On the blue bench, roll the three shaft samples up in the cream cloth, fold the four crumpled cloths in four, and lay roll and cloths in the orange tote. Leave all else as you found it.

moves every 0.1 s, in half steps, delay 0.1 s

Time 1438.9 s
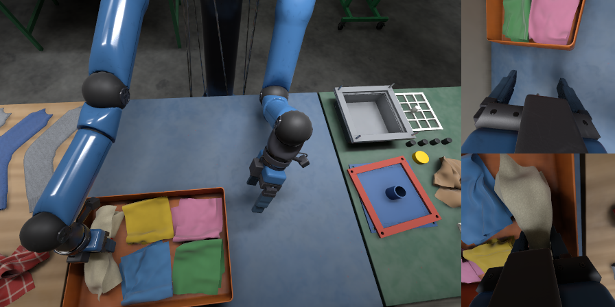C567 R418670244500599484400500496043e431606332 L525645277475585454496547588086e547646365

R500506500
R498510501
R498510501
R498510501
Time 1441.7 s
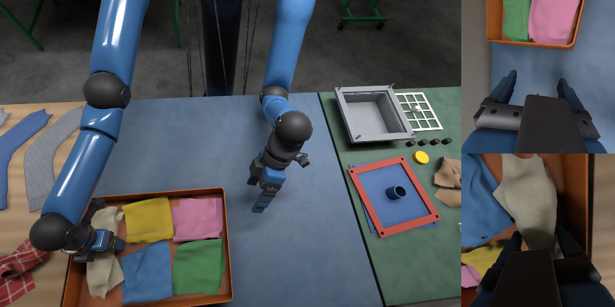C567 R419673244501599484400500496074e432606332 L525645277475585454496547588086e547646365

hold
hold
hold
hold
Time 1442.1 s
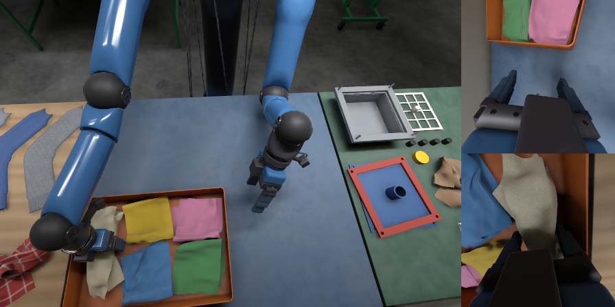C567 R419674244501599484400500496074e432606332 L525645277475585454496547588086e547646365

hold
hold
hold
hold
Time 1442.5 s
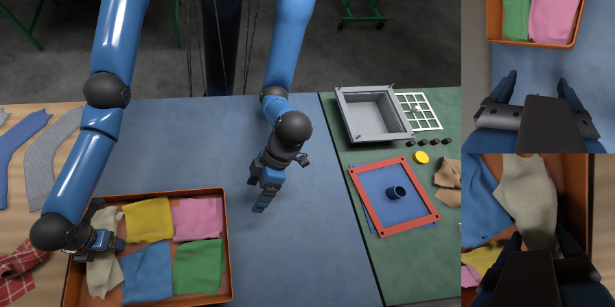C567 R419673244501599484400500496074e432606332 L525645277475585454496547588086e547646365

hold
hold
hold
hold
R500496500
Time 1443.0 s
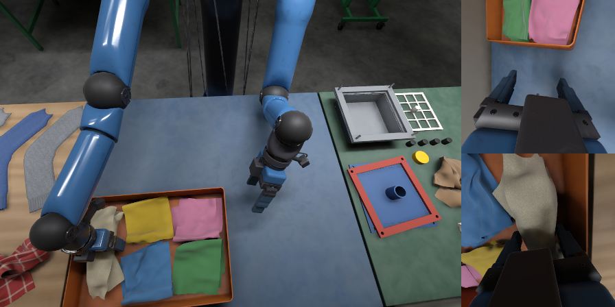C567 R419673244501599484400500496074e432606332 L525645277475585454496547588086e547646365

R500490500
R498484501
R498480501
R498478501
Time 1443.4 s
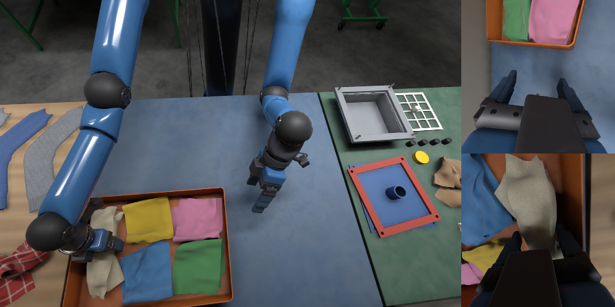C567 R419671244501599484400500496074e432607332 L525645277475585454496547588086e547646365

R498478501
R498480501
R500480500
R500484500
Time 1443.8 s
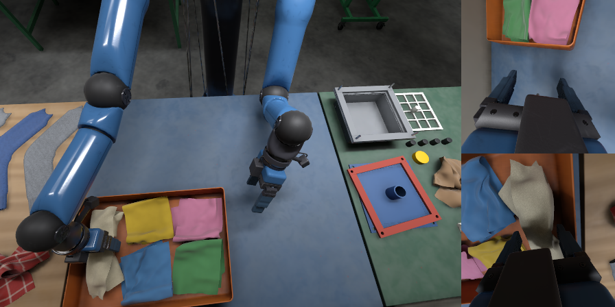C567 R419666244501599484400500496074e432607332 L525645277475585454496547588086e547646365

R503490501
R503494501
hold
hold
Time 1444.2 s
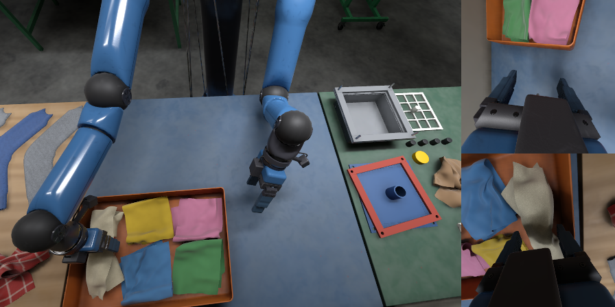C567 R419665244501599484400500496074e432607332 L525645277475585454496547588086e547646365

hold
hold
hold
hold
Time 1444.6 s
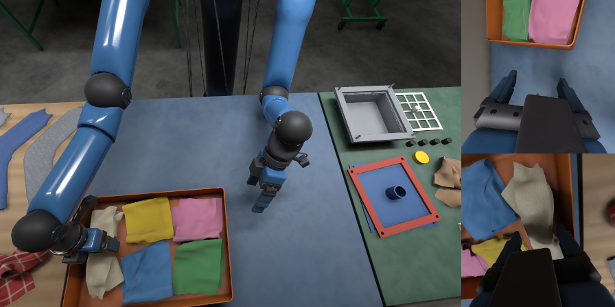C567 R419665244501599484400500496074e432607332 L525645277475585454496547588086e547646365

hold
L493498499
L485498495
L474498493499502503500
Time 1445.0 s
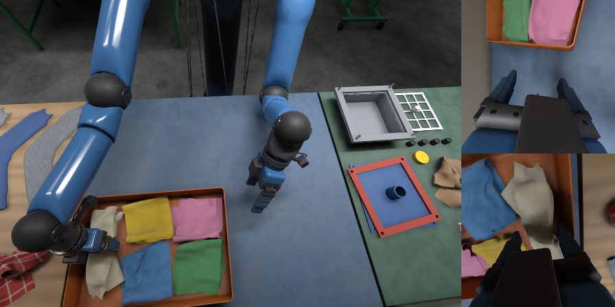C567 R419665244501599484400500496074e432607332 L524644277475585454495547588086e547646365

L463498489499504503503
L453496484499506503500
L443494482500506504500
L439494481500506504500
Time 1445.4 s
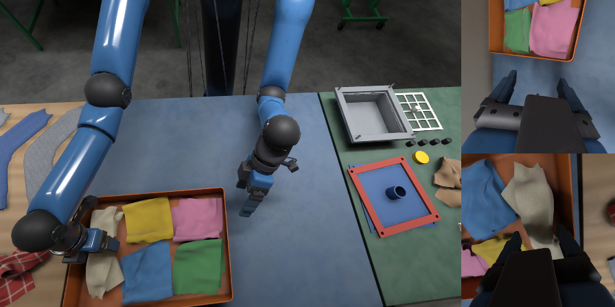C567 R419665244501599484400500496074e432607332 L513644273471584454498547588089e543644362

L439496481501508504500
L440496479500508504500
L442498478500506504500
L441500476500504504500
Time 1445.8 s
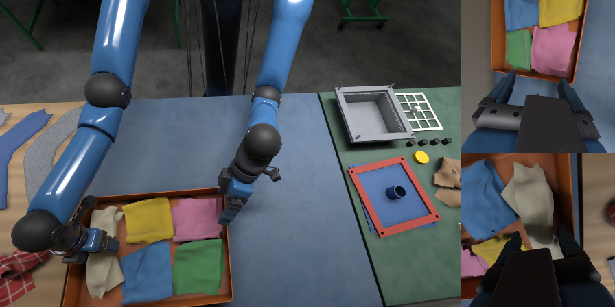C567 R419665244501599484400500496074e432607332 L500643268466583456501547588089e538640358

L442502474501504502503
L443506471501504502500
L444506468500504504500
L447508470501504504500
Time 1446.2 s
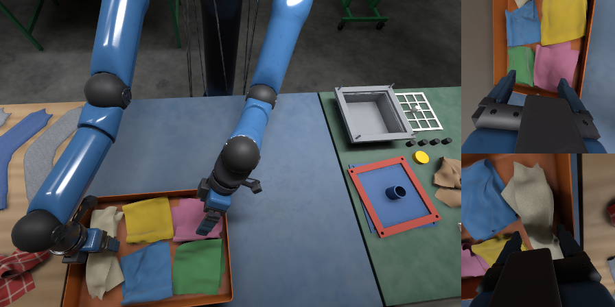C567 R419665244501599484400500496074e432607332 L489644263464583458503546589089e533635354

L449508469501504502500
L446508468501504502500
L448510467501504502500
L448508467500504504500
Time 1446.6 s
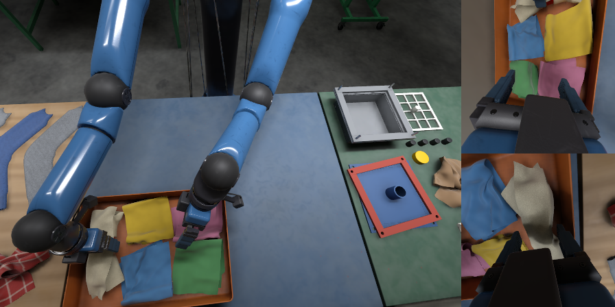C567 R419665244501599484400500496074e432607332 L477646256461583460505545589092e528628349

L446508468500504504500
L449508469501504502500
L449508469501504502500
L455508473501504502500
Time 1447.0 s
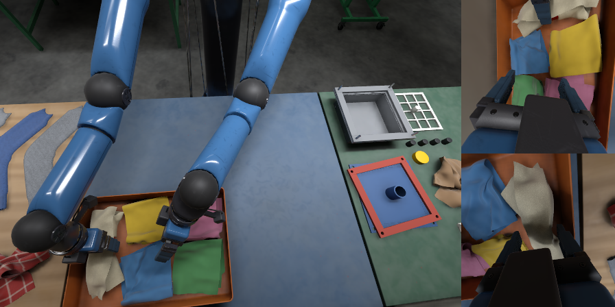C567 R419665244501599484400500496074e432607332 L465649248458583462507544589092e522618343

L465506477501502502503
L476502484499502503500
L486500491
L492500497
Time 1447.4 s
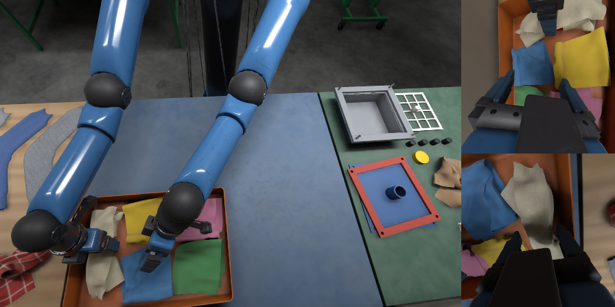C567 R419665244501599484400500496074e432607332 L458650244456582463508544589094e518607338

L497500499500500500500
hold
hold
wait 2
R500496500 L501496502
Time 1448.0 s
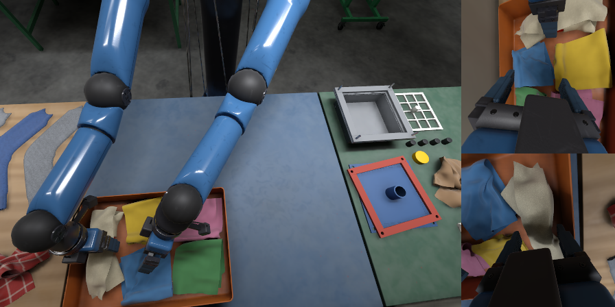C567 R419665244501599484400500496074e432607332 L457650244456582463508544589094e517605337

R500490500500500500497 L501494502
R500482500498500501497 L500490500
R501478497496500500500 L500486500
R504474494493500499500 L500482500
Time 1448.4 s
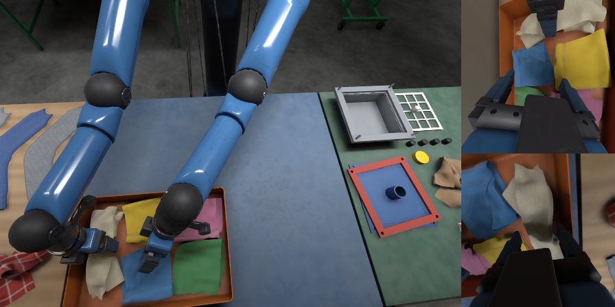C567 R419662244500599483400500496072e432608333 L457649244456582463508544589094e517605337

R506470487491502499484 L501480502
R510472477487504501500 L501478502
R514480471483504500487 L500480500
R515486468482504499500 L500480500
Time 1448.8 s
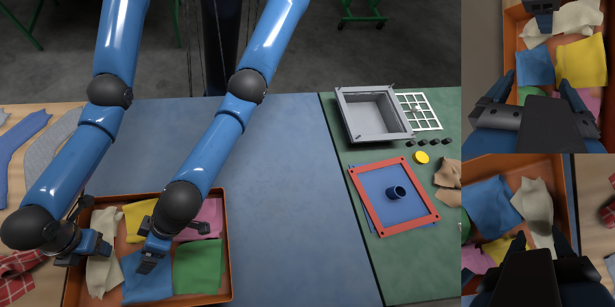C567 R420657241500597477400500497055e433609333 L457645244456582463508544589094e517605337

R514488466482504499489 L498480501
R513490469483504500500 L498478501
R514492471481504501489 L500478500
R514492471481504501500 L501478502
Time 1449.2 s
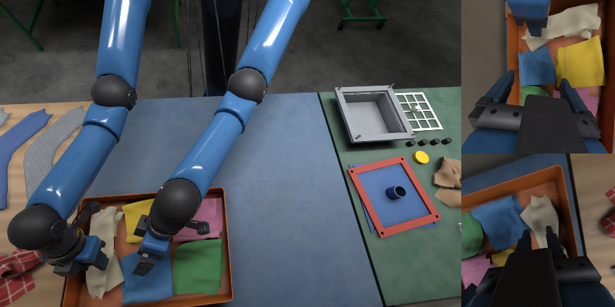C567 R424654233500593463400500501026e435611334 L457640244456582463508544589094e517603337

R514492471483504500488 L501478502
R512494471483506500500 L500478500
R511496474483506500497 L500478500
R511496478483504500500 L500482500
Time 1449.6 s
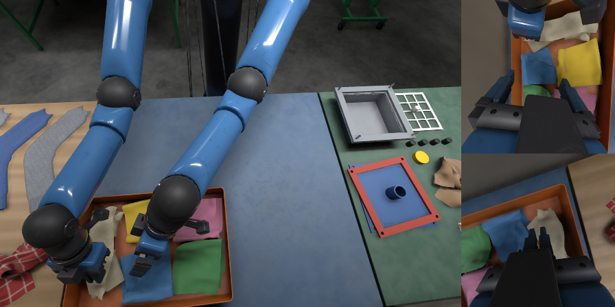C567 R426653227498588452400500504010e436612334 L457636244456582463508544589094e517602336

R510496483487502501495 L500486500
R506498487491502499500 L501490502
R503498492494502500500
R501500497 L500498500
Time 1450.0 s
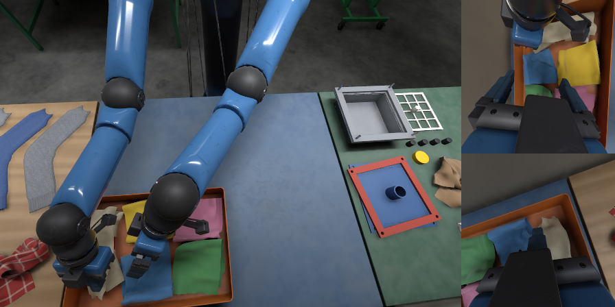C567 R428652223497583444400500506000e438614335 L457633244456582463508544589094e517601336

hold
hold
hold
R500502500 L501502502
R500516500e500518500 L501516502e500518500
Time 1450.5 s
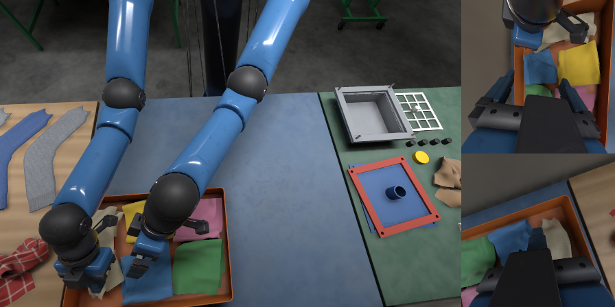C567 R429653222496582443400500507000e438614335 L457633244456582463508544589094e517601336

R500532500e500538500 L500534500e500534500
R500546500e501548502 L500548500e500544500
R500550500e501546502 L499550498e501544502
R500548500e501544502 L500548500e501544502
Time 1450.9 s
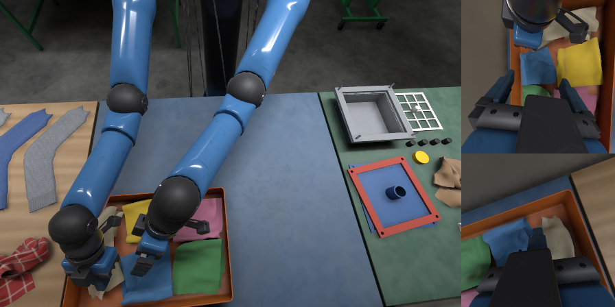C567 R429659222496582443400500507000e438620335 L457640244456582463508544589094e517607336

R500544500e500544500 L501542502e500544500
R501534502e500544500 L501534502e500540500
R501520502e500534500 L500520500e499528498
Re500514500
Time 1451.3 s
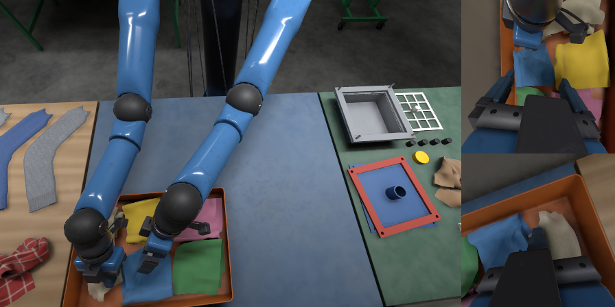C567 R429669222496582443400500507000e438630335 L457649244456582463508544589094e517617336

hold
hold
hold
hold
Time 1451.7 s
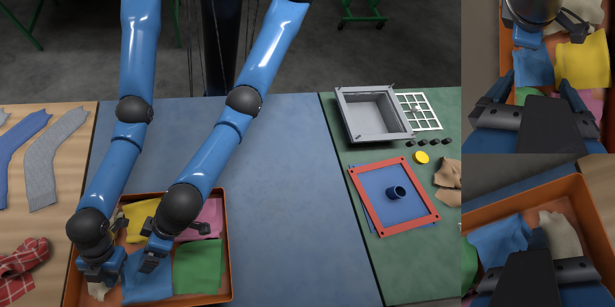C567 R429670223496582443400500507000e438632335 L457650244456582463508544589094e517618336

hold
hold
hold
hold
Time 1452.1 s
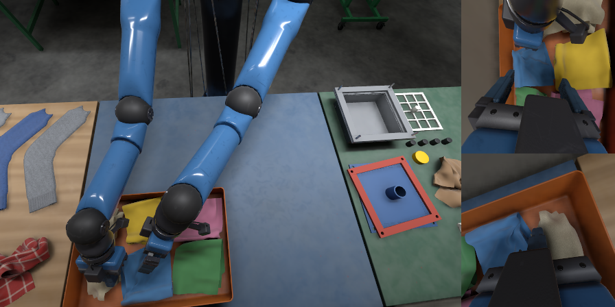C567 R429670223496582443400500507000e438632335 L457650244456582463508544589094e517618336

hold
hold
hold
hold
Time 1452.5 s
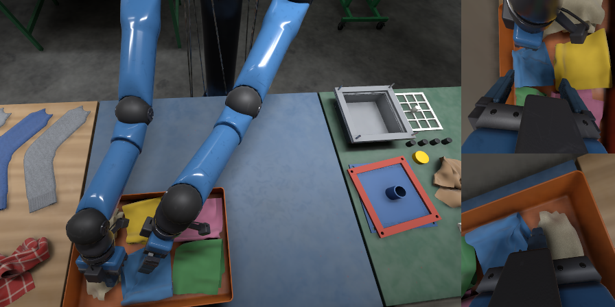C567 R429670222496582443400500507000e438632335 L457650244456582463508544589094e517618336

hold
hold
hold
hold
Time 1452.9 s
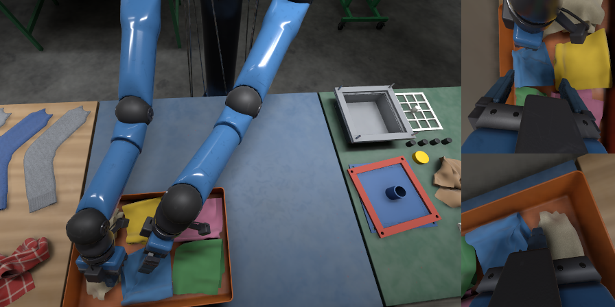C567 R429670222496582443400500507000e438632335 L457650244456582463508544589094e517618336

hold
hold
hold
hold
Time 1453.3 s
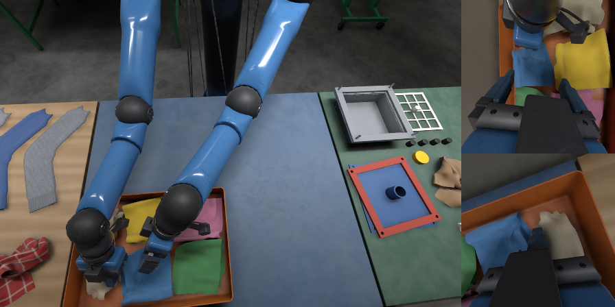C567 R429670223496582443400500507000e438632335 L457650244456582463508544589094e517618336

hold
hold
hold
hold
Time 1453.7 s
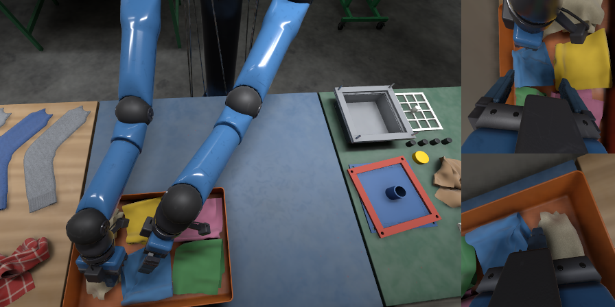C567 R429670223496582443400500507000e438632335 L457650244456582463508544589094e517618336

hold
hold
hold
hold
hold
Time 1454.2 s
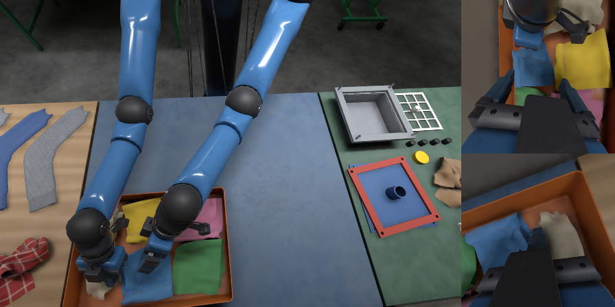C567 R429670223496582443400500507000e438632335 L457650244456582463508544589094e517618336

hold
hold
hold
hold
hold
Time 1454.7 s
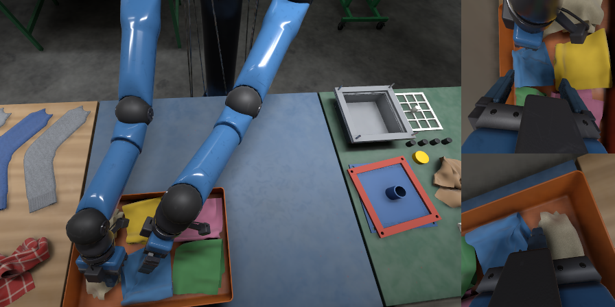C567 R429670223496582443400500507000e438632335 L457650244456582463508544589094e517618336

hold
hold
hold
hold
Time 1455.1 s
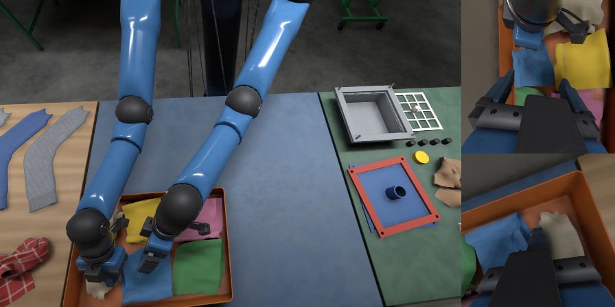C567 R429670223496582443400500507000e438632335 L457650244456582463508544589094e517618336

hold
hold
hold
hold
hold
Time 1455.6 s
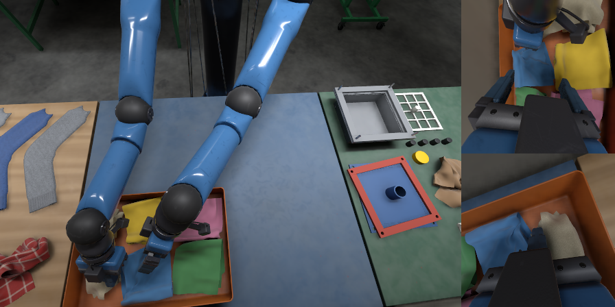C567 R429670223496582443400500507000e438632335 L457650244456582463508544589094e517618336

hold
hold
hold
hold
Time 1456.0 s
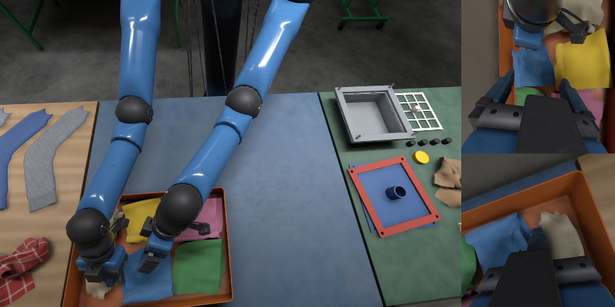C567 R429670223496582443400500507000e438632335 L457650244456582463508544589094e517618336

hold
hold
hold
hold
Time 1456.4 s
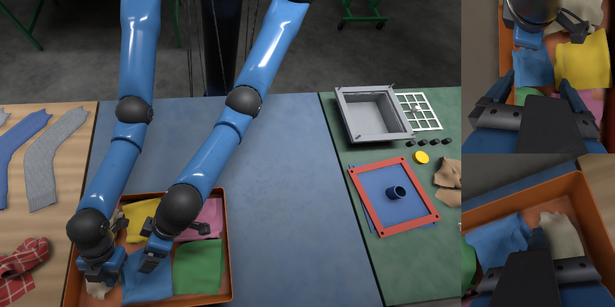C567 R429670223496582443400500507000e438632335 L457650244456582463508544589094e517618336

hold
hold
hold
hold
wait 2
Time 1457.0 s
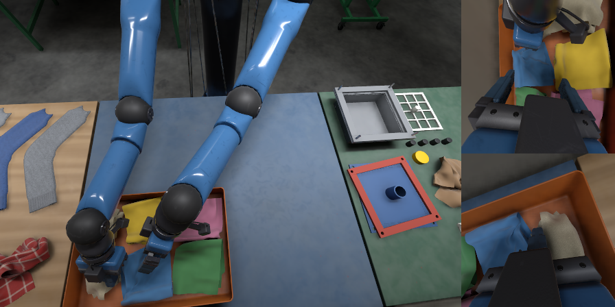C567 R429670223496582443400500507000e438632335 L457650244456582463508544589094e517618336

hold
hold
hold
hold
R498504501
